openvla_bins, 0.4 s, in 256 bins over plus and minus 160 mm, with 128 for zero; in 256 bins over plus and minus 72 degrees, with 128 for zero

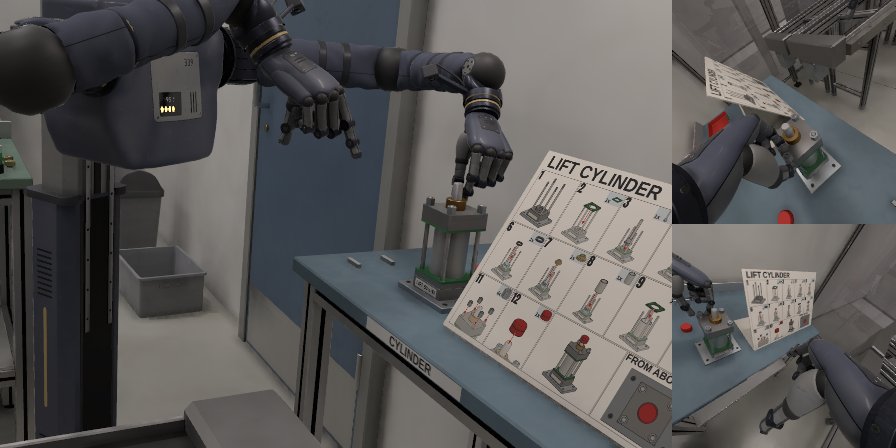R -23 -111 1063, 5 88 47, 85 21 -49, 72, tips 15 -12 123, 15 106 124, 6 44 74, -10 40 66, -21 39 60. L 205 -51 1251, -29 93 20, -21 -27 94, 9, tips 15 -30 124, 15 -64 126, 6 -43 74, -10 -40 66, -21 -39 60. Base. Camera 427, 9 -96 -26

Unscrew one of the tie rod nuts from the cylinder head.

128 128 128 128 128 128 190 128 128 128 128 128 128 128 128 128 128 128 128 128 128 128 128 128 128 128 128 128 1 128 124 128 129 134 128 128 128 128 128 128 128 128 128 128 128 128 128
